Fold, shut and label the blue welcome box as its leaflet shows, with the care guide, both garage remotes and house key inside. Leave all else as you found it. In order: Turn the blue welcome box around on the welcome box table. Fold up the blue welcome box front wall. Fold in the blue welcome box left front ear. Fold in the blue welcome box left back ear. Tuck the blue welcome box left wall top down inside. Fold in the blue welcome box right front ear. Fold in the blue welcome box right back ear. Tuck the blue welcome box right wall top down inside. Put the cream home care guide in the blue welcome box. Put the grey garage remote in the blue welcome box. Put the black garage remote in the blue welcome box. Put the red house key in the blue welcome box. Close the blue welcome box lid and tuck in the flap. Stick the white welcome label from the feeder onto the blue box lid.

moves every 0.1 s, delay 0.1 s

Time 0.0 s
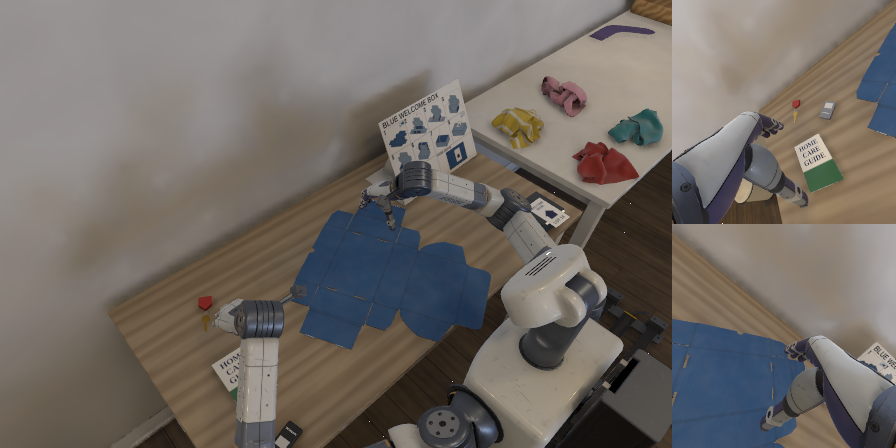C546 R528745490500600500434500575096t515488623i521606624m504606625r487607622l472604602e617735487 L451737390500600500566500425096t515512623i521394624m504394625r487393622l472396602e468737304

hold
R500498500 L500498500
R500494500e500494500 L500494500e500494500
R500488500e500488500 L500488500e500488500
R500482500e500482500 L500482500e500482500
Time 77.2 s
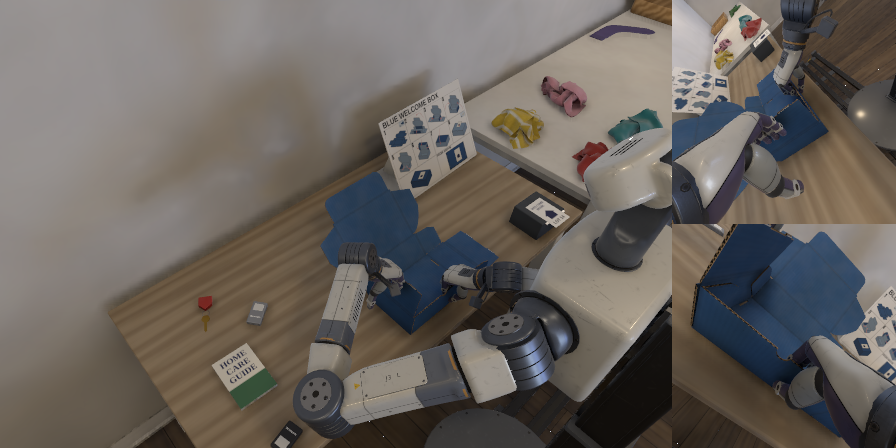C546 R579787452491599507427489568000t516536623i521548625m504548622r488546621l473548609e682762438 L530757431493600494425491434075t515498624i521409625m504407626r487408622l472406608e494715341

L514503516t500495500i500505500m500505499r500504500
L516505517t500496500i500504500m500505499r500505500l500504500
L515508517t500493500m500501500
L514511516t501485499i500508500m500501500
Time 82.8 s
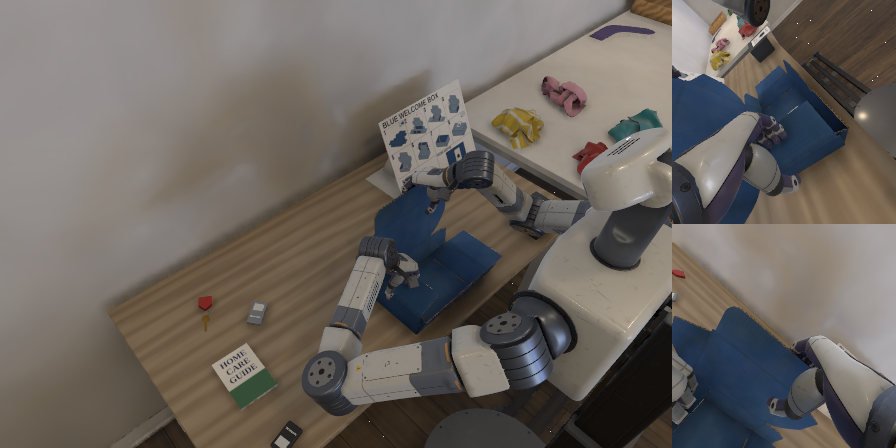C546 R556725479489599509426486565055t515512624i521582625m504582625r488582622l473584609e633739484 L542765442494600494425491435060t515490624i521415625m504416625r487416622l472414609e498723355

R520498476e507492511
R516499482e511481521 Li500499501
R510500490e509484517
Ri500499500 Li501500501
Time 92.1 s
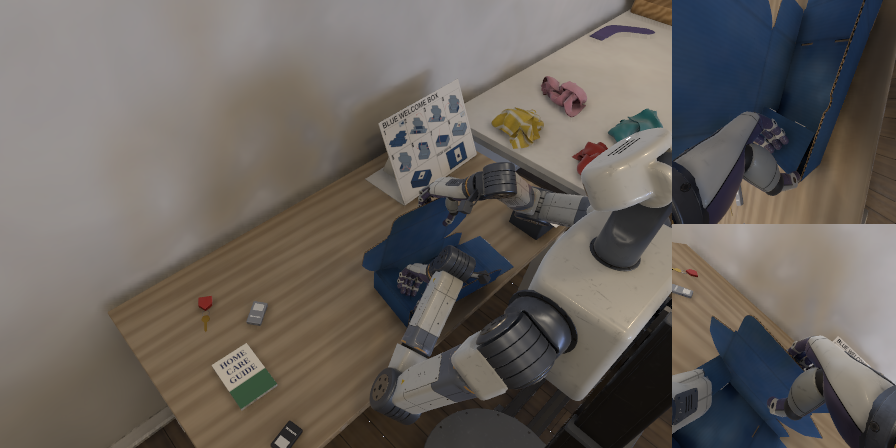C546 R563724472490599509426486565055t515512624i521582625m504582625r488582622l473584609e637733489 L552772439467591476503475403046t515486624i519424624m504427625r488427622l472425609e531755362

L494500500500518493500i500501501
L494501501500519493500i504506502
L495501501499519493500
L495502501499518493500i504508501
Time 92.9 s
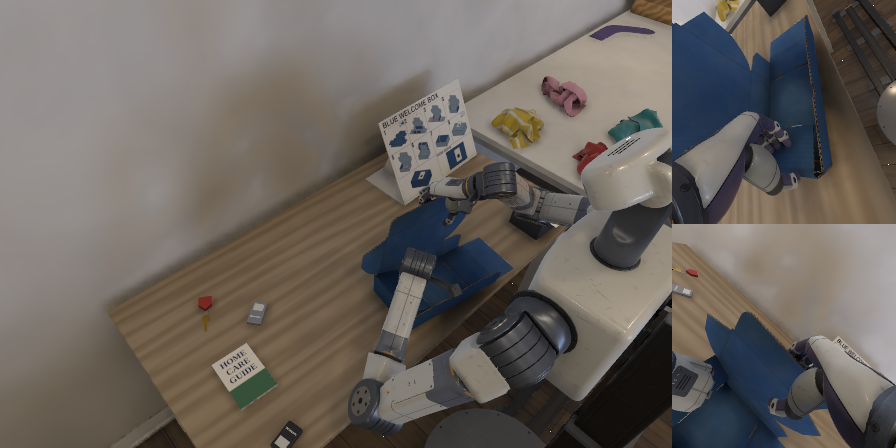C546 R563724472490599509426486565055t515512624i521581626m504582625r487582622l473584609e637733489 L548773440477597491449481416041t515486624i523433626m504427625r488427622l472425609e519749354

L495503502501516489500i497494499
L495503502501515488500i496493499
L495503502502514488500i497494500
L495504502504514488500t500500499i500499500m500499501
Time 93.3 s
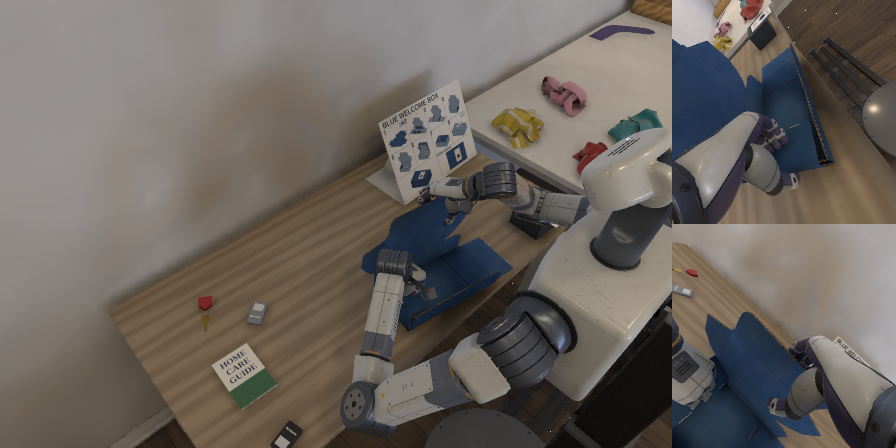C546 R563724471490599509426486565055t515512624i521582625m504582625r488582622l473584609e637733489 L547773441492600497429492430045t515487624i519424624m504428624r488427622l472425609e516746352

L496505502505514488500i502503501m500498502
L496505502507513488500
L497504501506510491500m500497502
L499503500503505495500
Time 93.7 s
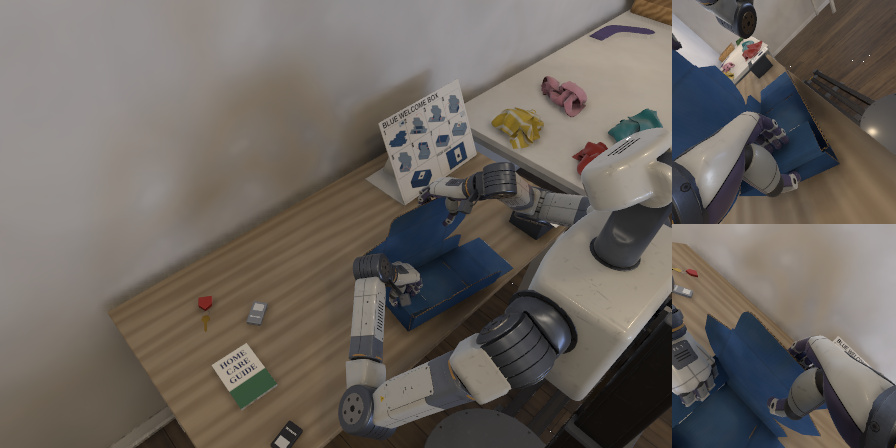C546 R563724472490599509426486565055t515512624i521582625m504582625r488582622l473584609e637733489 L546775442508599506417510445045t515487623i521427625m504426626r488427622l472425609e516746350

Lt500500501
Lm500501499
L500501500m500503498
Re502496503 Lm500503497
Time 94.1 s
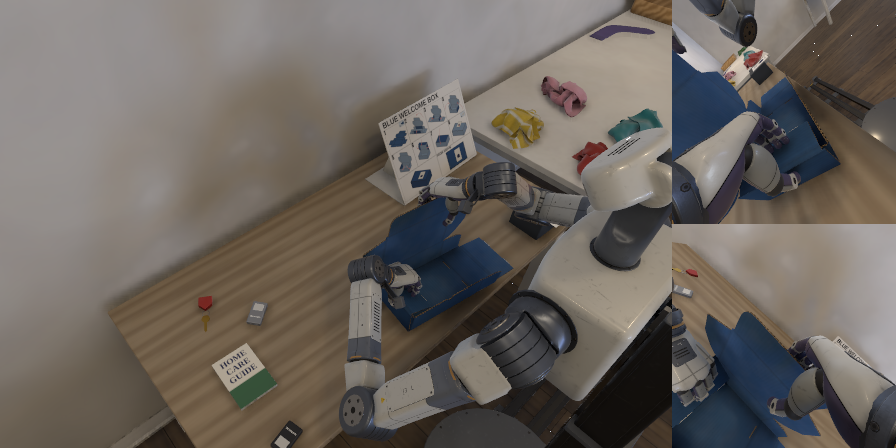C546 R563724472490599509426486565055t515512624i521582625m504582625r487582622l473584609e637733489 L546775442510599507417512446046t515487624i521427625m504426625r488427622l472425609e516746350

R503500498500504500500e505479516 L500505500498501503500m500504497
R507500497500508500500e507460529 L501509501496502506500t500498499m500505498
R509500497500511500500e505450531 L502510502495502507500m500504500
R509500497499511500500e503450526 L501510503495501507500t500499500i500501500m500502502
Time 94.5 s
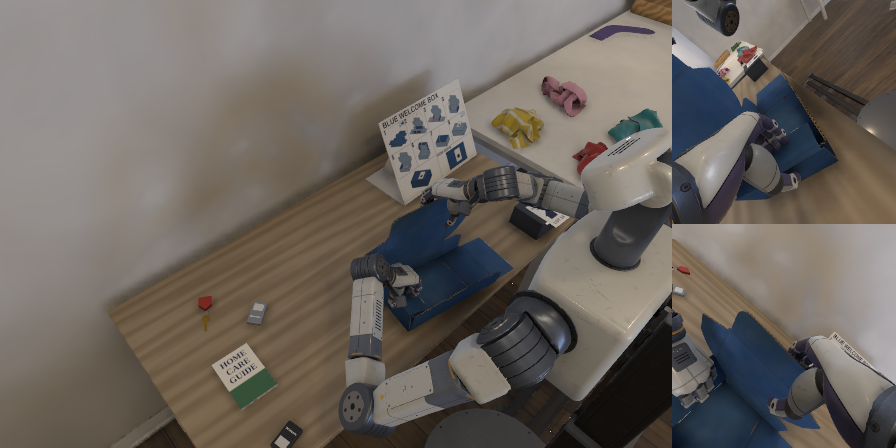C546 R565725470491599510432486572055t515512624i521582625m504582625r488582622l473584609e639720499 L546777443504600502415504447042t515487624i521427625m504431622r488427622l472425609e516746353

R506499498499507500500i500499501e501468514 L501510503496500507500t500500501
L501510502496500507500m500497503
R500500500 L500509502497500506500m501495503
L500508501497500504500i500499500m501492503
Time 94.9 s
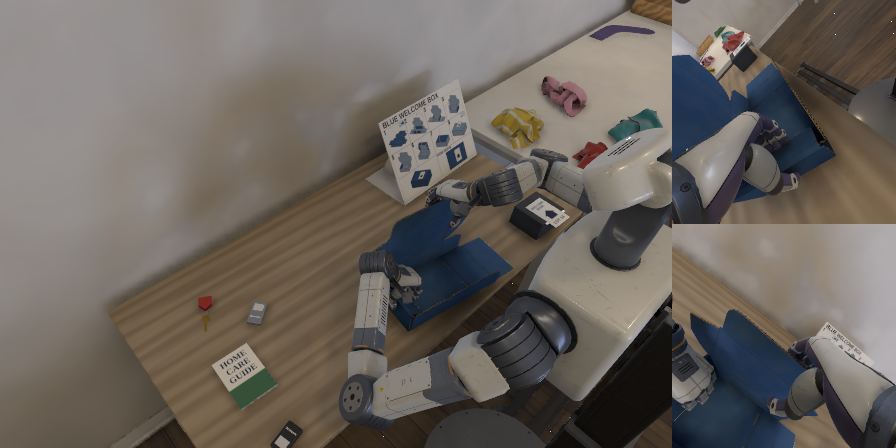C546 R567724470491599510437486576055t515512624i521583626m504582625r487582622l473584609e639712502 L546781443494600497415493447044t515487625i521428625m504428626r488427622l472425609e516746356

L500505501t501499499m501493501
Ri499498500 L500503500499500501500t501498499m500497499
L500501500500500501500t501498498m499502498
Li500501500m499505498
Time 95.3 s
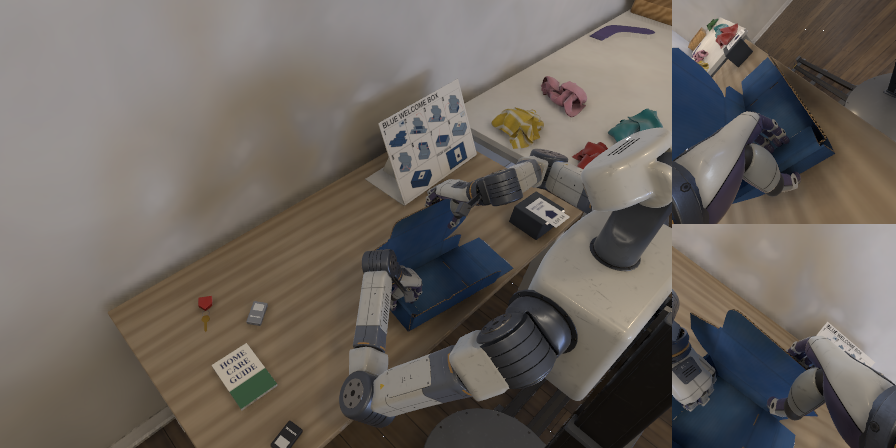C546 R567724470491599510437487576055t515512624i521582626m504582625r487582622l473584609e639712502 L546782444492600495415491447047t515487624i521427625m504423626r488427622l472425609e516746357

Lt500498499
Lt499498501i500502500
Ri500499499 Li500502500m500502500
L501500498t498498502i500502500m500504500
Ri501499499
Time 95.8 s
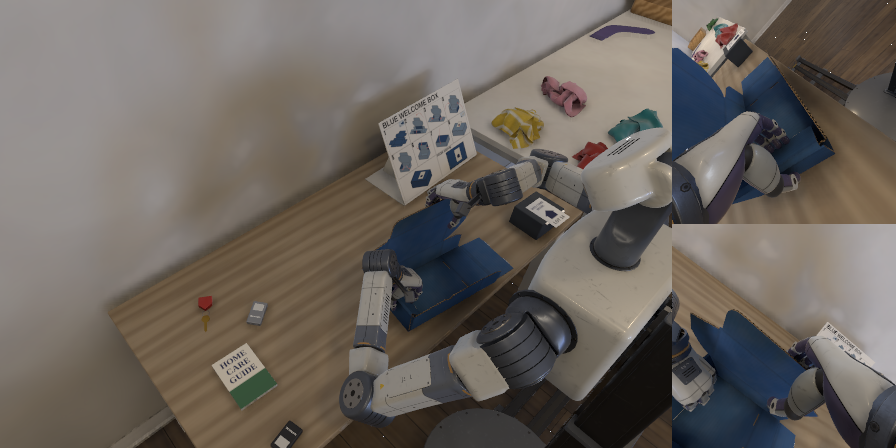C546 R567724470491599510437487576055t515512624i520582625m504582625r487582622l473584609e639712502 L546782444492600495415491447045t515487624i521428625m504426625r488427622l472425609e516746357

hold
Lt502499499i500499500m500500499
Lt503498498i500498500
Lt504496497i500497500
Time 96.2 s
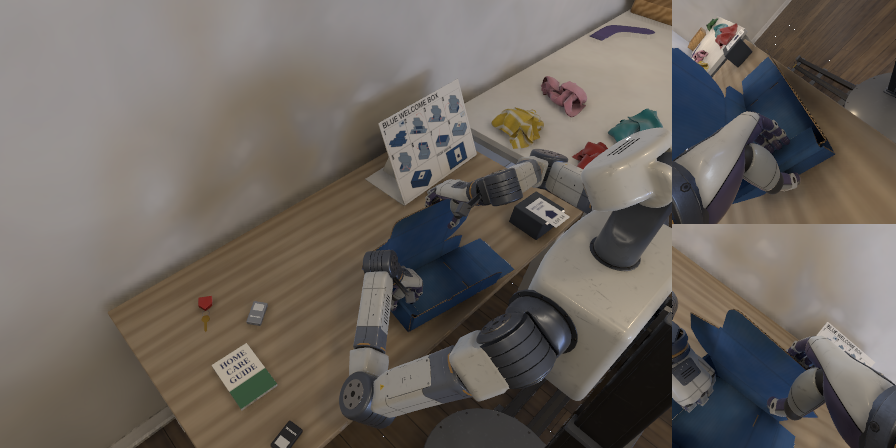C546 R567724470491599510437487576055t515512624i521581625m504582625r488582622l473584609e639712502 L546782443492600495415491447045t514487624i521428625m503427625r488427622l472425609e516746357

Ri500499500 Lt503491498i500504500m501505500r500505500l500506500
Ri500499501 Lt499483501i501506501m500507502r499509499l500512499
Lt494484501i501513497r499513496l500512499
Lt491486500i502513497r500513496l501512498
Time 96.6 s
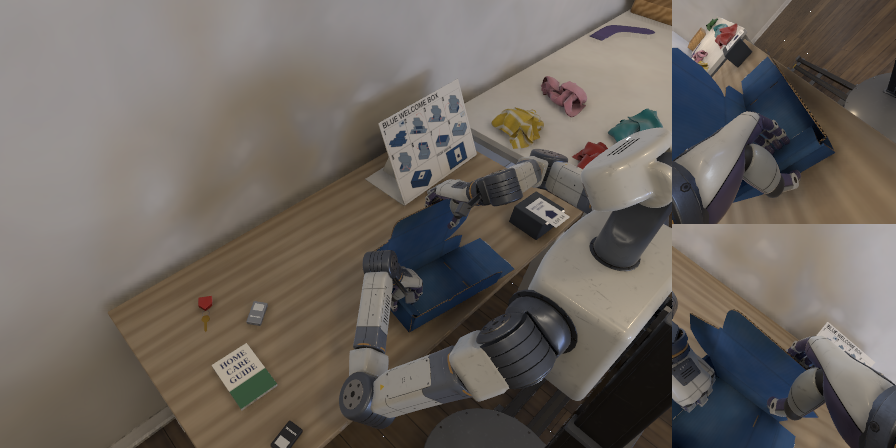C546 R567724470491599510437487576055t515512624i521582625m504582625r488582622l473584609e639712502 L546782443492600495415491447037t516481624i522430626m504429626r487433622l472434609e516746357

Lt491489498i501513496r501512495l502511497
Lt493491498i500513495r502512495l503510497
Lt497492499i499511496r502511494l504510496
Lt503493499i499507497r502511494l504509495
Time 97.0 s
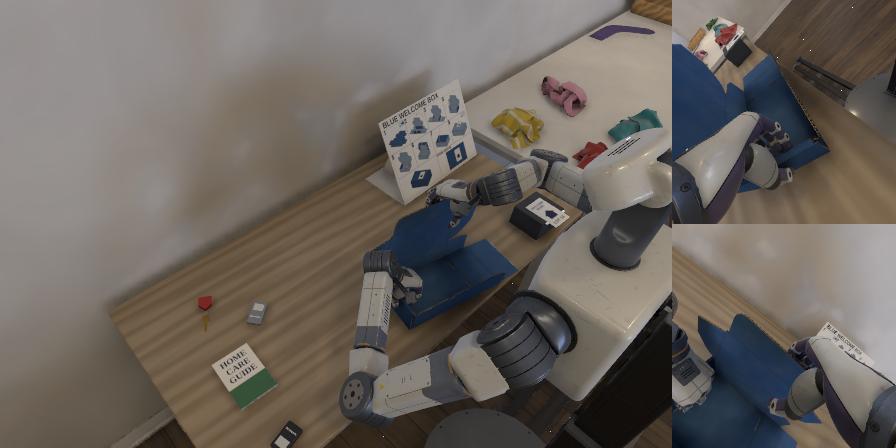C546 R567724470491599510437487576055t515512624i521581626m504582625r487582622l473584609e639712502 L546782443492600495415491447022t508476624i523445621m504434626r488444617l474447605e516746357

Ri499500500
hold
Lt505493499i499503498r501510493l503507495
Lt507493499i499505497l503508494
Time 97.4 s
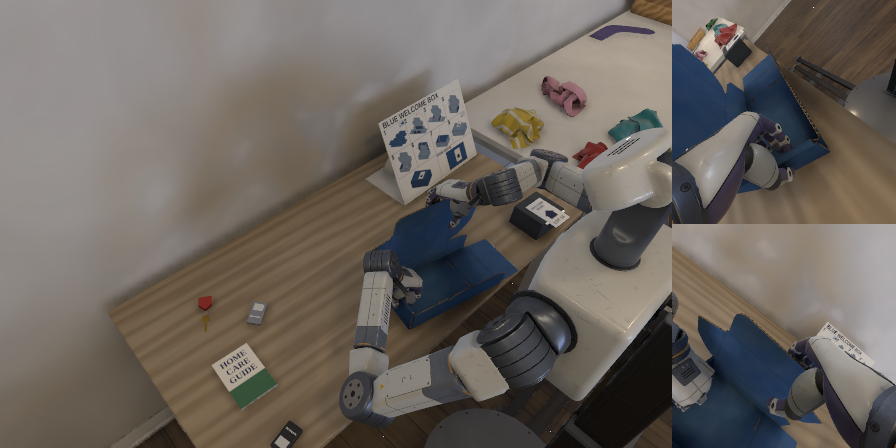C546 R567724470491599510437487576055t515512624i520582626m504582625r487582622l473584609e639712502 L546782443492600495415491448021t510477625i522449620m504434626r489449614l478454602e516746357

Lt507493499i499506497r500508495l503508494
Lt504491499i499506497r499504498l502507494
Ri501499499 Lt507494500i499507497m500503499r499507495l502506494
Lt504485500i498511493m501513495r500509492l501503496
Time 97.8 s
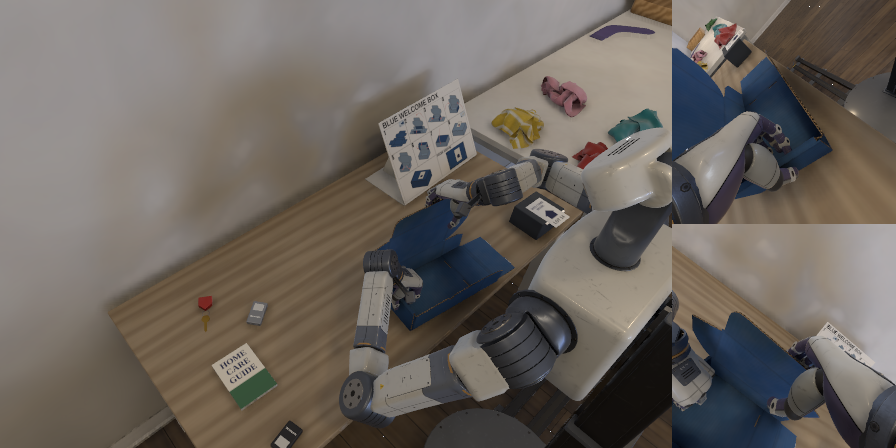C546 R567724470491599510437487576055t515512624i520582626m504582625r488582622l473584609e639712502 L546782443492600495415490448021t515480625i521454617m504434626r490456610l481460596e516746357

Ri501498499 Lt501484500i498510493r501509492l500501498
Lt496483499i498510492m501512494r500509492l497496503
Ri500498500 Lt493483497i499510492m500511493r501508493l496493506
Lt491484497i500510492m500511493r502508493
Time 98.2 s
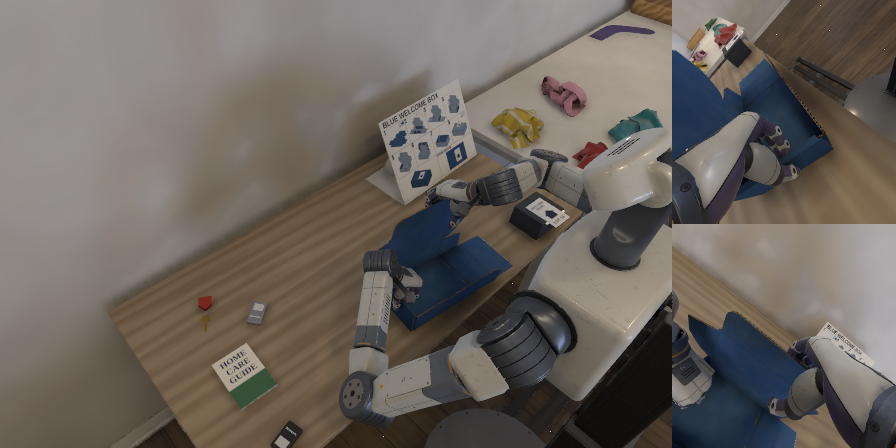C546 R567724470491599510437487576055t515512624i521582625m504582625r488582622l473584609e639712502 L546782443492600495415490448010t517479627i520460613m505448620r490461606l480460595e516746357

Lt489484496i500510492m501509493r502508494l499498502
Lm501506494r502507495l501502499
Ri499499501
hold
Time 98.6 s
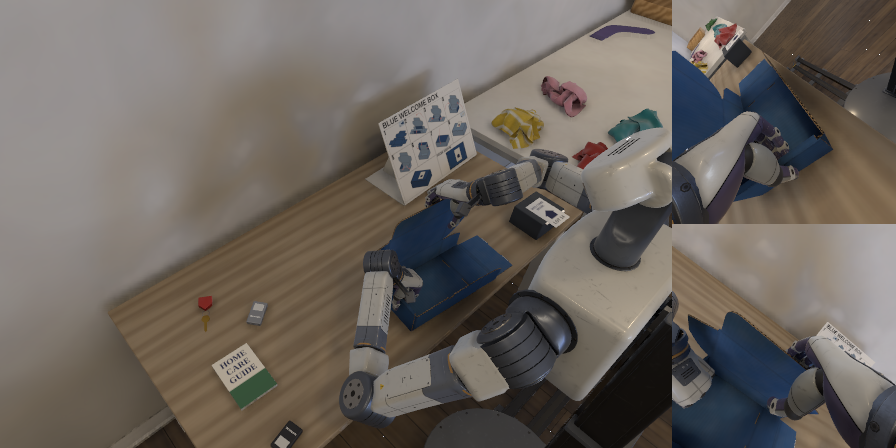C546 R567724470491599510437487576055t515512624i521582625m504582625r488582622l473584609e639712502 L546782443492600495415491448005t513480627i520461612m505459611r490462606l478458598e516746357

hold
L500503500
L500506500
L500509500
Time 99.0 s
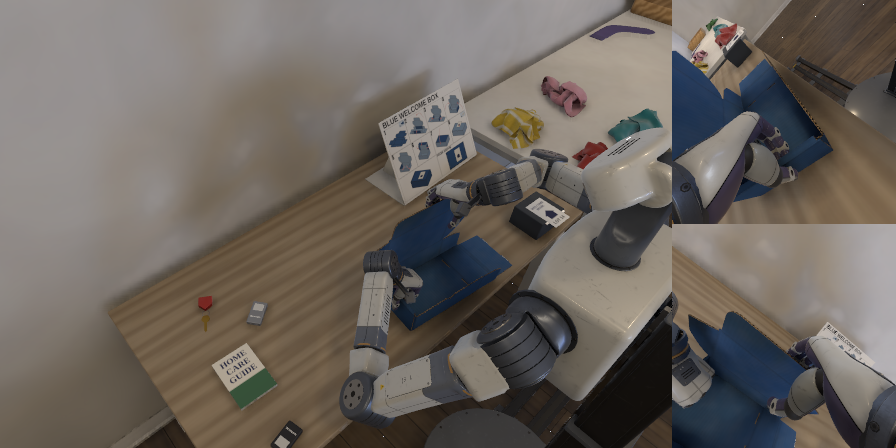C546 R567724470491599510437487576055t515512624i521582626m504582625r488582622l473584609e639712502 L547783443492600496415491448005t511481626i520462611m505460610r490462605l479459598e516746357

L499511499
L499510499
Lt502482498i500498502m500500499r499498503
Ri500498499 Lt503482498i500497504r499496505
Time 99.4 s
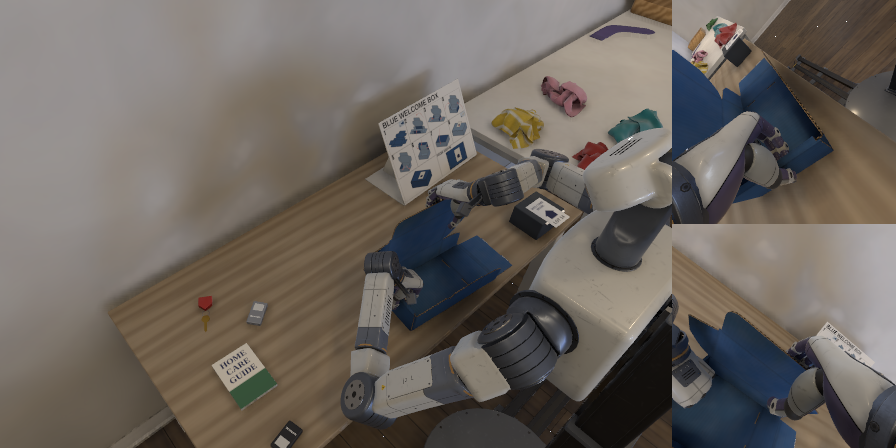C546 R567724470491599510437487576055t515512624i521582626m504582625r488582622l473584609e639712502 L547783443491600496415490447006t509482626i520463610m505460610r490463604l479459598e517746357

Lt504482498i500497504r499494506
Lt505485498i500499502r500495505
Ri501499500 L501504500i500503499m500502499r500499501
Ri501500500 L501506500t505486498i499506496m501504499r500503497
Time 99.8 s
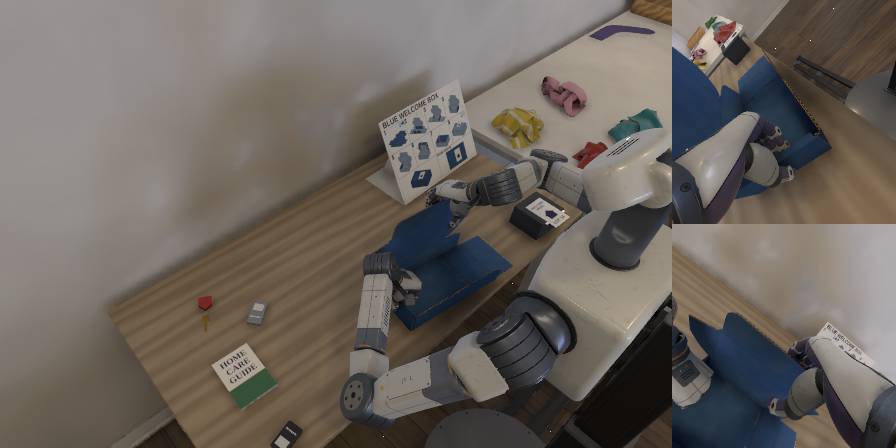C546 R567724470491599510437487576054t515512624i521581625m504582625r488582622l473584609e639712502 L546785443491600495416490447005t511478626i520459615m505458610r489457611l479459598e517746356

L502507500
hold
Lt502485498i500503497m500501499r500501499
L500505499i500503496m500501498r500501498
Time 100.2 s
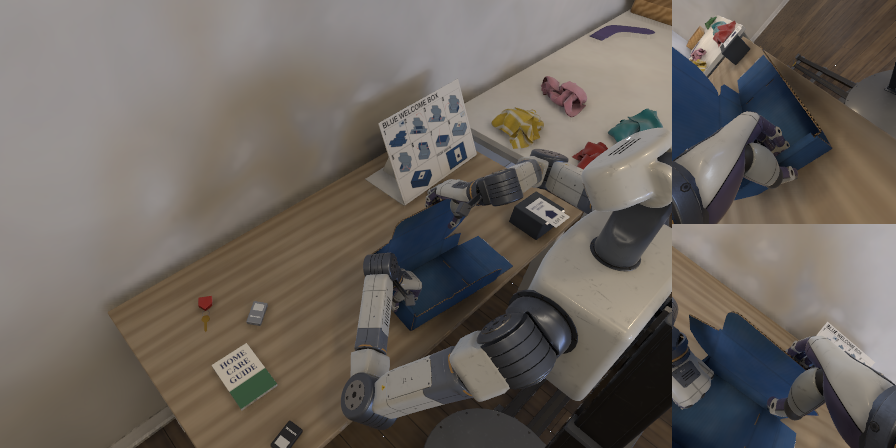C546 R567724470491599510437487576055t515512624i521581625m504582625r487582622l473584609e639712502 L546786443491600495416490447004t512480626i520461613m505460610r489461607l479459598e517746356

Lm500501497
Lt501484498i500504496r500502497
Ri500500501 L501506499i500506496
L501508499t500484497m499503499
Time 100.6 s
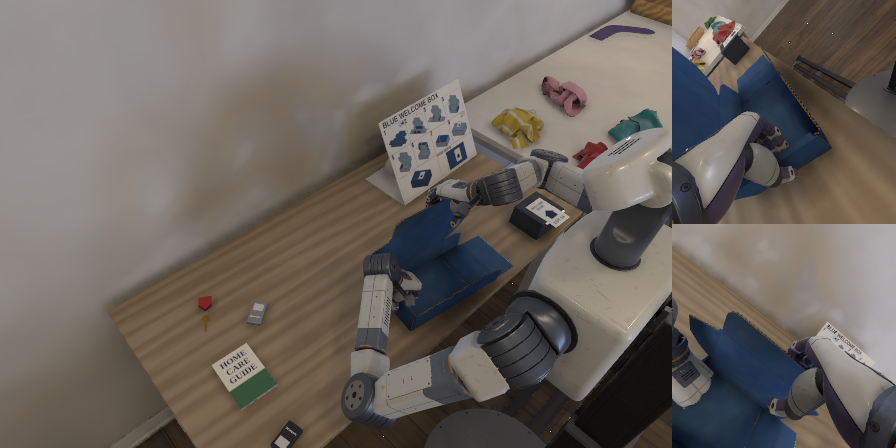C546 R567724470491599510437487576055t515512624i521582625m504582625r488582622l473584609e639712502 L546786443491600495416490447004t512480626i520461611m505460608r489461605l479459598e517747356

hold
Ri499499500
Lt502483497i500500501m500500501r500500502
Li500501502m500499502r500499503
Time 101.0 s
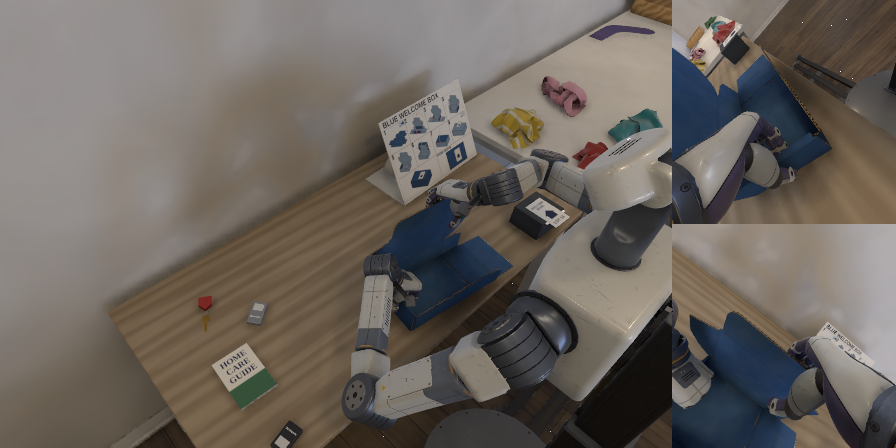C546 R567724470491599510437487576055t515512624i521582626m504582625r487582622l473584609e639712502 L546786443491600495416490447004t512480626i520462611m505460609r489462605l479459598e517747356

Lt501483497i500502501r500499503
R497499505e503494503 Lr500500503
R492498514500499500500i500498499e507485506 Li500505498m500502499r500501501
R488496521e510479509 Li500506496m500503498r500502498
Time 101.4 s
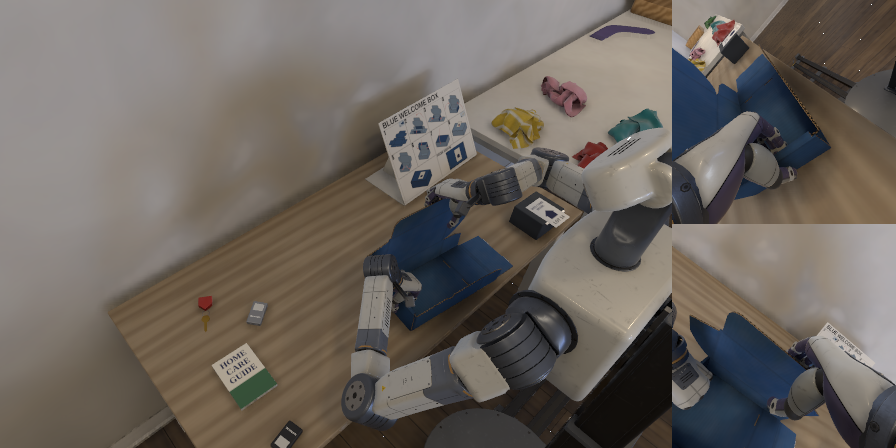C546 R565724472491599510436487576055t515512624i520582626m504582625r488582622l473584609e641709503 L546787443491600495416490447004t512479626i520461613m505459611r490461609l479459598e517747356

R486496523500499500500i500500499e510476509
R489485517500499500500i501501500e505474508
R495466507500499500500e500460509
R503462490497498498500e495451507
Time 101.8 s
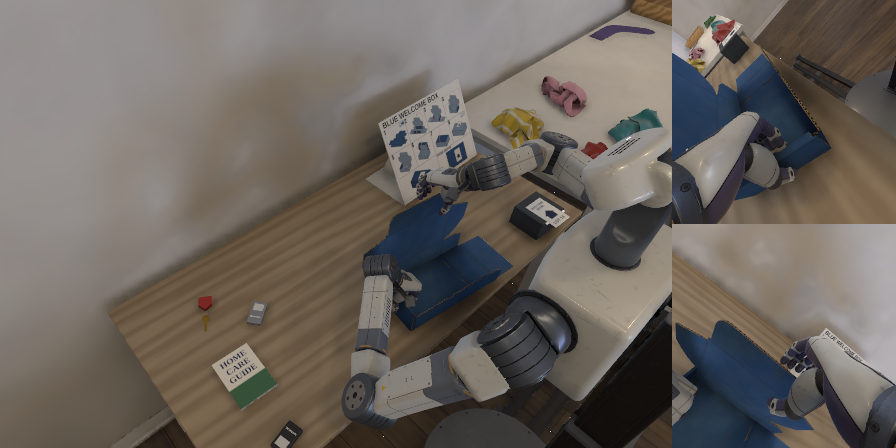C546 R561717479491599510435487575055t515512624i521581625m504582625r488582622l473584609e643697507 L546787443491600495416490447004t512480626i520462613m505460610r490462607l479459598e517747356

R511476471494496494500e493449504
R517492459491494490500e492455500 Lt502484497i500501499m500500499r500500499e501501498
R518500455490494489500e491458498 Li500501498m500500498r500500498
R517508454489493489500e489467496 Li500501497r500500497
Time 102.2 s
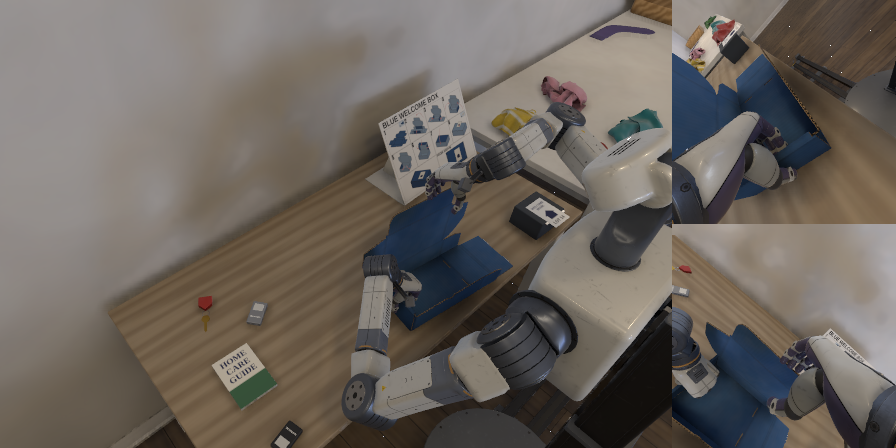C546 R568711463502600499429502571055t515512624i521581625m504582625r488582622l473584609e639677508 L546787443491600495416490447004t512479625i520461612m505459610r490461607l479459598e517747356

R515516455488493488500e483483494 Li500503497m500501498r500501497
R512525458488494486500 Li499505497m501503498r501502497
R508533463489494486500 Li499507497m501504498r501504497
R505540467489494486500
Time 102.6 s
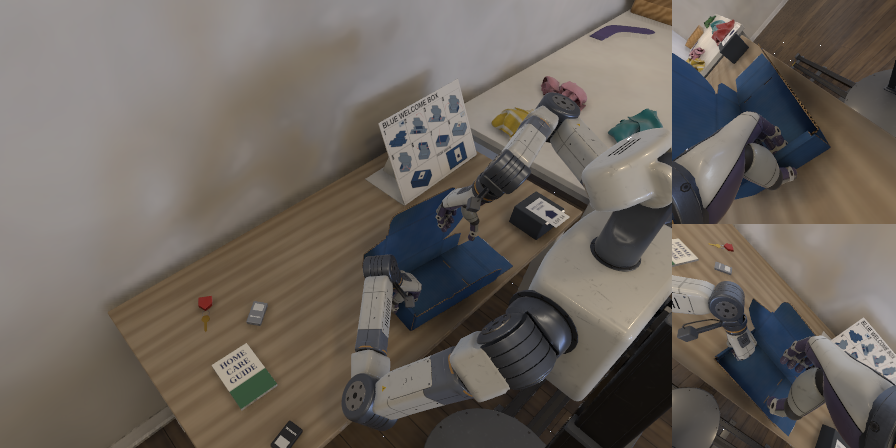C546 R574720445521596484426526562055t515512624i521581625m504582625r488582622l473584609e630676505 L546787443491600495416490447004t512479625i520461612m505459609r490460605l479459598e517747356

R502544471489495487500
R501545474490495487500
R501547473490495487500 Li500501499m499500500r500500502
R500546473490495488500 Lr500501503
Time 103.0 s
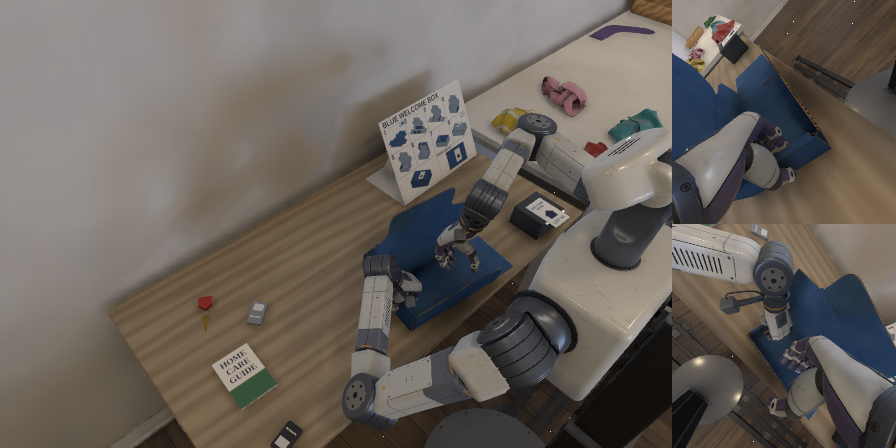C546 R575739433541587473429549551055t515512624i521581625m504582625r487582622l473584609e622689502 L546787443491600495415490447004t512480625i520461612m505460609r490461605l479459598e517747356

R500546474490496488500 Li500502499m500499501r500501502
R500536480493497490500 Li500503499r500502501
R500518490 Li500504498m500501500r500503498
R500504498499499499500 Li500505497r500503496
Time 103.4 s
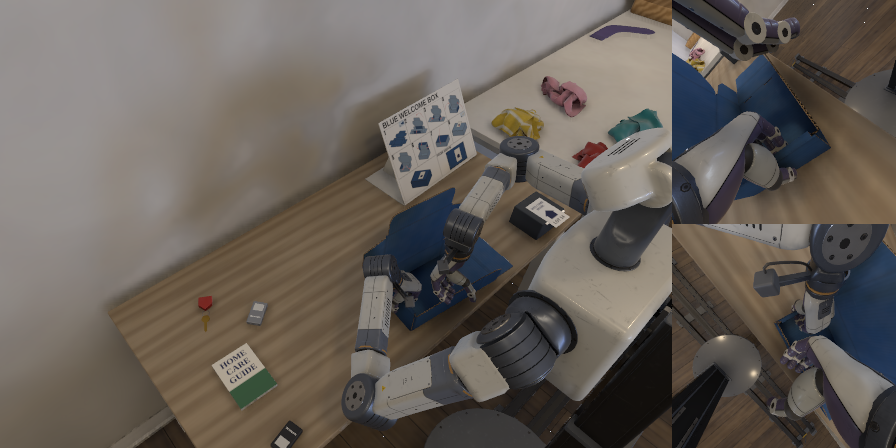C546 R576753424554577467435563542055t515512624i521581625m504582625r488582622l473584609e616700497 L546787443491600495415490447004t512479625i520461612m505459610r490461609l479459598e517747356

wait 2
R500500500
hold
Rt505502501i500504500m500501500
Rt529516499i501516499m500512502r500505500l499501500
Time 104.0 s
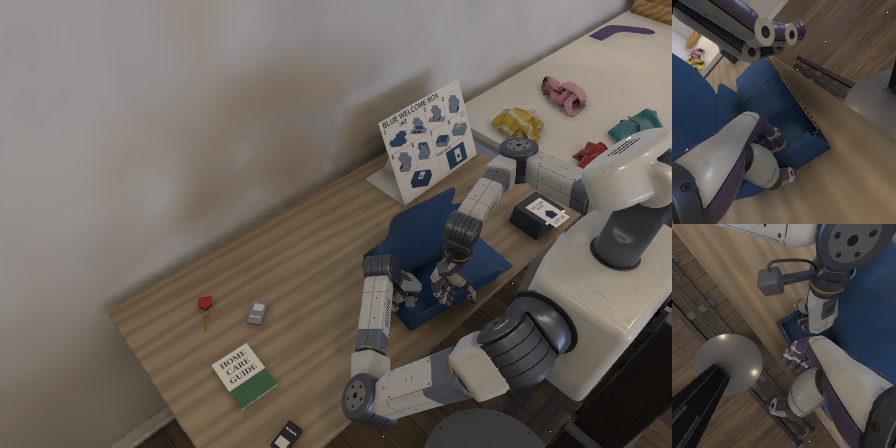C546 R576753424554577467435563541055t515512624i521582625m504582625r488582622l473584609e617701497 L546787443491600495416490447004t512479625i520461612m505460610r490461607l479459598e517747356

Rt550540487i502537491m500537499r499517500l497508498
Rt549561469i504547481m500557487r497539494l493517494
Rt521570456i504542476m500551481r496552480l490531482
Rt491557460i503525481m501530483r496542477l491530479
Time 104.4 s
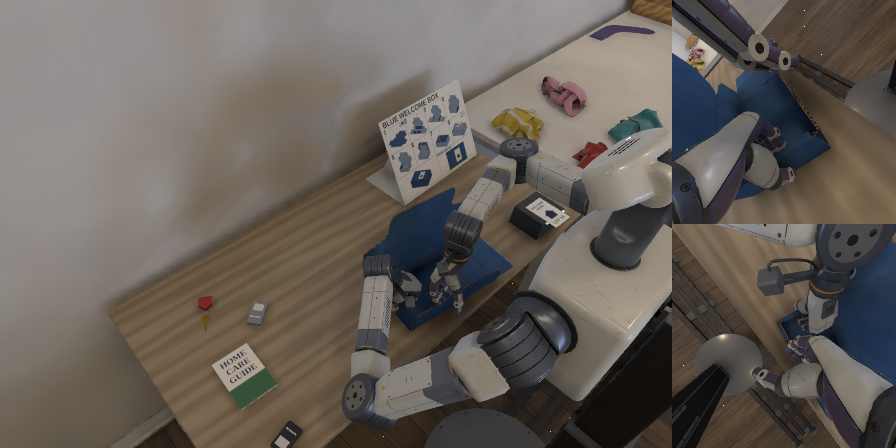C546 R576753424554577467435563541053t571558606i524625613m504629620r486611620l468597605e617701497 L546787443491600495416490447004t512479625i520461612m505460610r490461607l479459598e517747356

Rt484532477
Rt490512492i501502498m500501498r499508493l498507492
Rt496498505i501494506m500476514r500493507l499500500
Rt493488514i502481516m500420512r503446522l502476515
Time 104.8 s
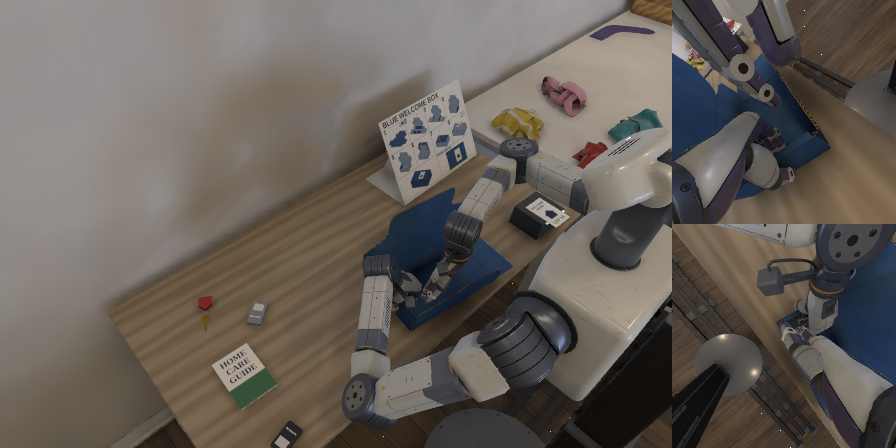C546 R576753424554577467435563541027t559602575i527641599m504646609r483644599l461622587e617701497 L546787443491600495416490447004t512479625i520461612m505460610r490461607l479459598e517747356

Rt484482517i502476518m501397472r506402498l511433511
Rt475481513i502481513m501422445r507408455l516419479
Rt482487508m501470449r500449441l512443453
Rt490493502i500491504r500489462l508481458
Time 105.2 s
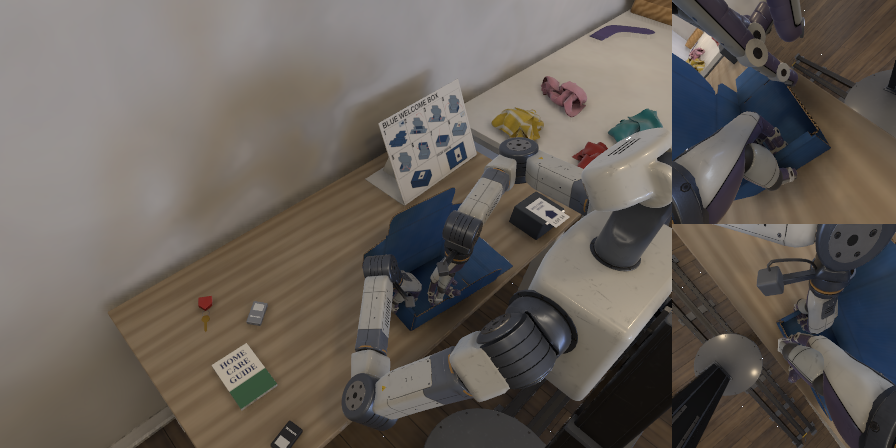C546 R576753424554577467435563541000t538583594i529617618m505539579r488539585l472543586e617701497 L546787443491600495416490447004t512479625i520461612m505460610r490461607l479459598e517747356

Rm500500493r501501486
Rm500501495r501501494l501501495
Ri495513494m500501496
Ri496513494r500500498
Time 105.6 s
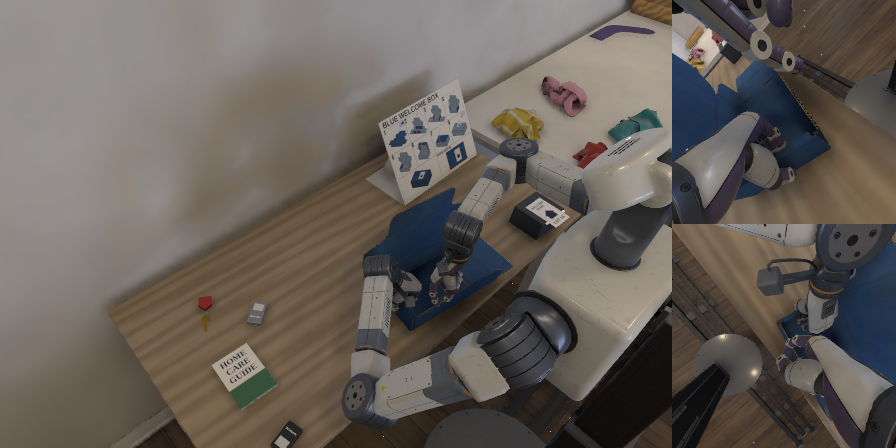C546 R576752424554577467435563541000t533579595i529610621m505540566r490538560l478537555e617701497 L546787443491600495416490447004t512479625i520461612m505460610r490461607l479459598e517747356

Ri497513493
Ri500509494
Ri500509493
Ri501509493
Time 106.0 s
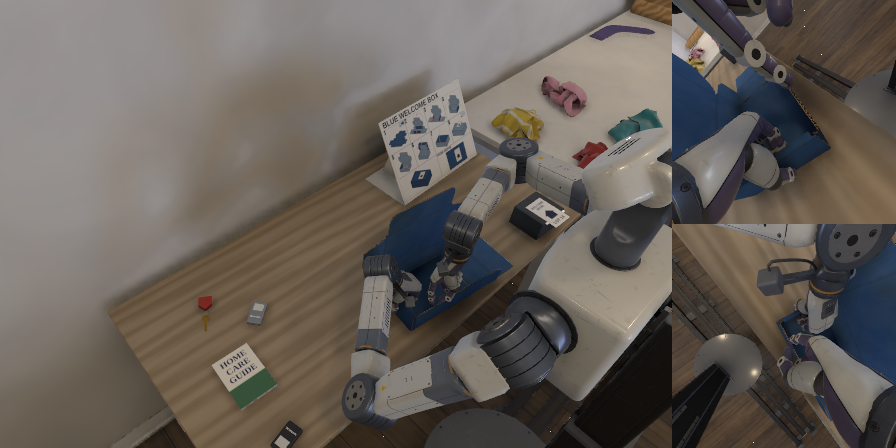C546 R576753424554577467435563541000t533578595i525626613m506540564r490538559l478537555e617701497 L546787443491600495416490447004t512479625i520461612m505460610r490461607l479459598e517747356

Ri501508493
Ri501509492
Ri501507492
Ri501507493
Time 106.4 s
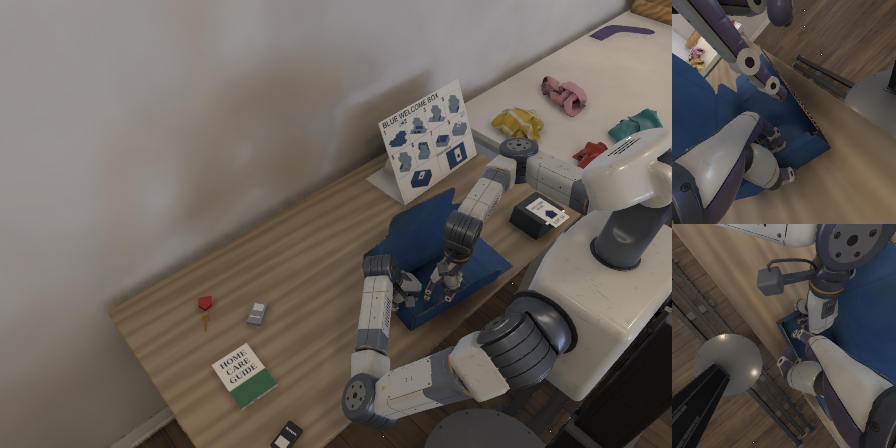C546 R576753424554577467435563541000t533578595i526638603m506540564r490537559l478537555e617701497 L546787443491600495416490447004t512479625i520461612m505460610r490461607l479459598e517747356

Ri500504495
hold
Ri500502497
R498501500
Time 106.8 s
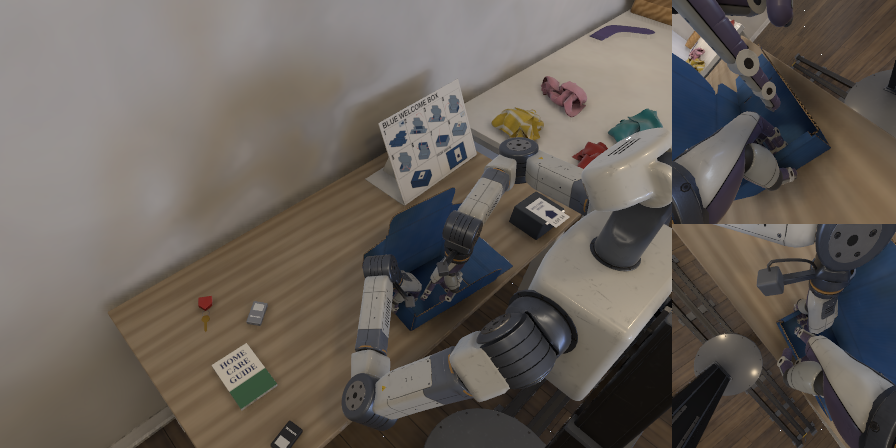C546 R576753424554577467435563541000t533578595i526641600m506540564r490537559l478537555e617701497 L546787443491600495416490447004t512479625i520461612m505460610r490461607l479459598e517747356

R493505498i501504495
R487510497500500501500i501504495e491502494
R485512496e490501494
R487512497i500502497e492504494
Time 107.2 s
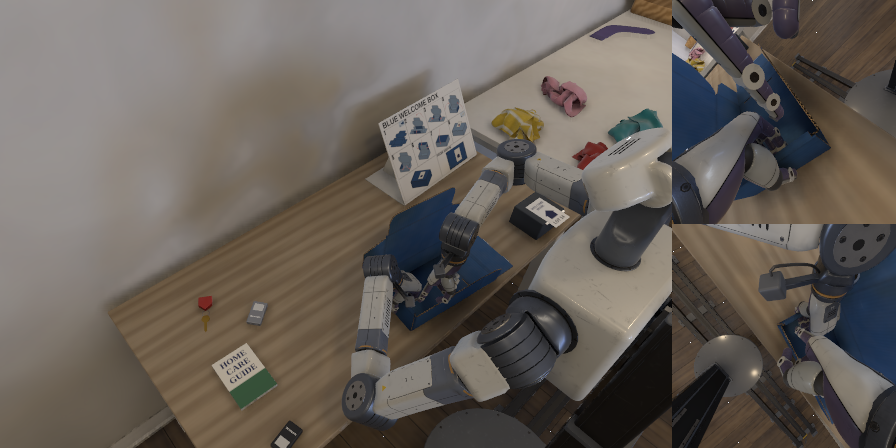C546 R573755423553578467434563541000t533578595i527645595m506540564r490537559l478537555e614701496 L546787443491600495416490447004t512479625i520461612m505460610r490461607l479459598e517747356

R492511498i499500500
R496511499i500499501
R498510500i500497503
R500508500i500498502
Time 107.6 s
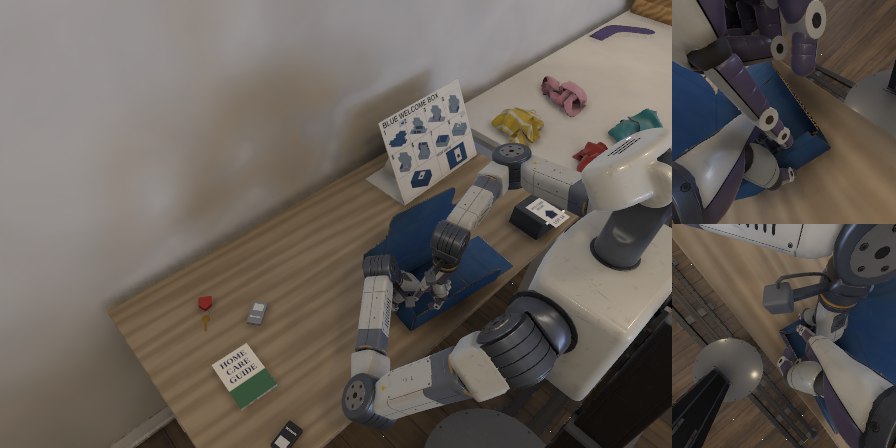C546 R570760423553578467434563541000t533578595i527645595m506540564r490537559l478537555e613704494 L546787443491600495416490447004t512479625i520461612m505460610r490461607l479459598e517747356

R500505500i500499501
hold
Ri500500501
hold
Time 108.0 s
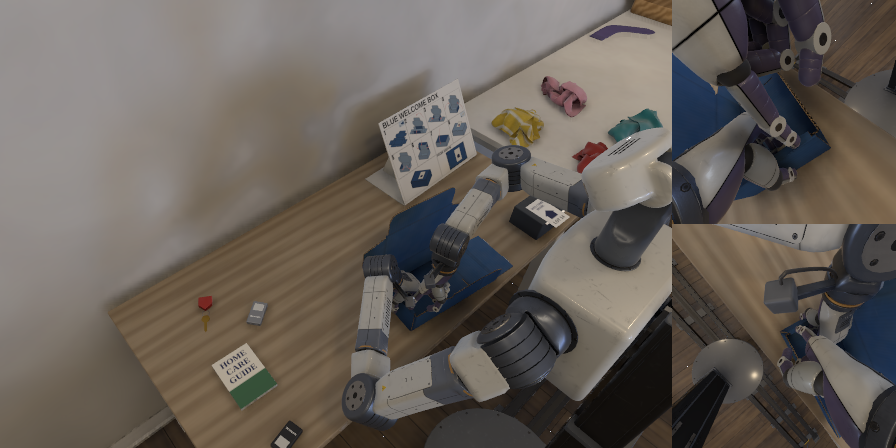C546 R570761423553578467434563541000t533578595i527644596m506540564r490537559l478537555e613704494 L546787443491600495416490447004t512479625i520461612m505460610r490461607l479459598e517747356

Ri499499501
R500501501i500502498
R500503501i500504495
R501505501
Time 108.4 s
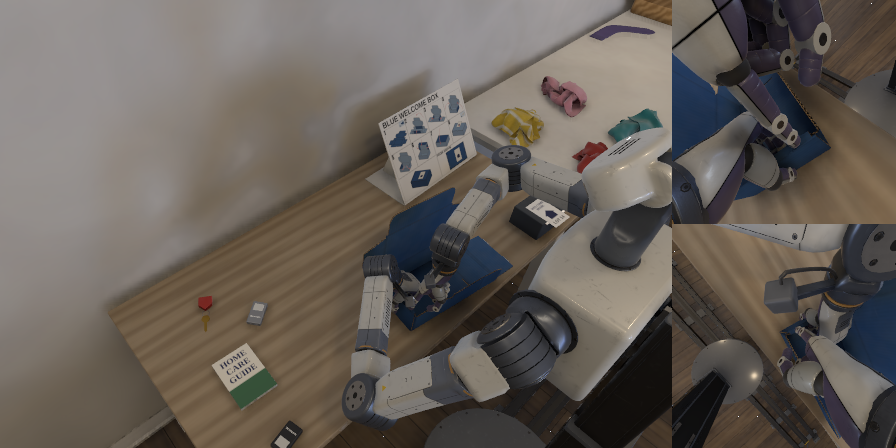C546 R570762423553578467434562541000t533578595i527644596m506540564r490537559l478537555e613704494 L546787443491600495416490447004t512479625i520461612m505460610r490461607l479459598e517747356

R501506501i499503495
R501506501i499503495
Ri498503495
Ri497504495
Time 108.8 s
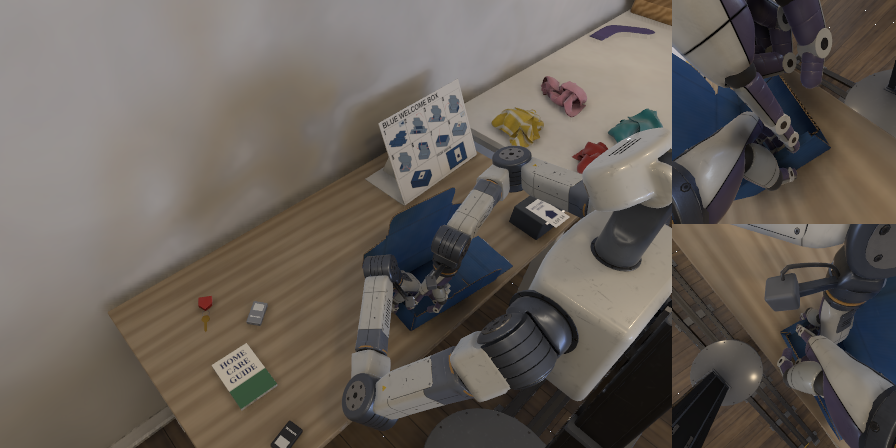C546 R570763423552579467433561541000t533578595i528647593m506540564r490537559l478537555e613705494 L546787443491600495416490447004t512479625i520461612m505460610r490461607l479459598e517747356

hold
Ri497503495
R499502501i496499500
R498498499498505499500i496495507
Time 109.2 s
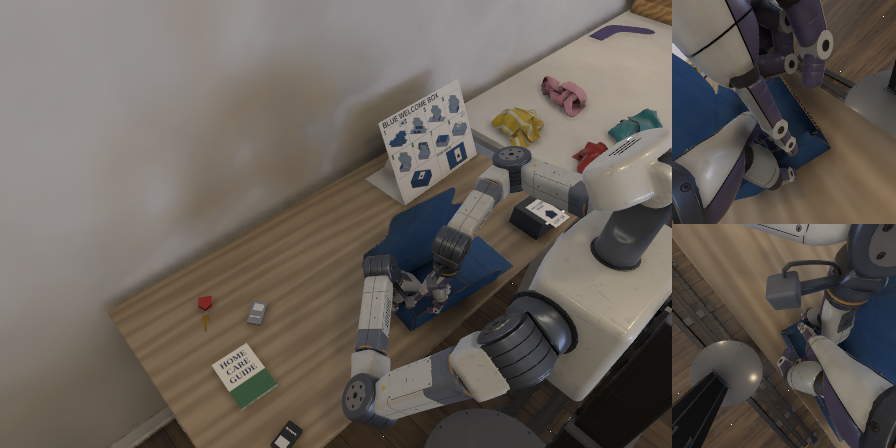C546 R570763423552579467433561541001t533578595i527649589m506540564r490537559l478537555e613705494 L546787443491600495415490447004t512479625i520461612m505460610r490461607l479459598e517747356

R497494496497511500500i496491511
R496494494497515500500i498493509
R495495492497516499500i500491510
R493497490497517498500i502498502
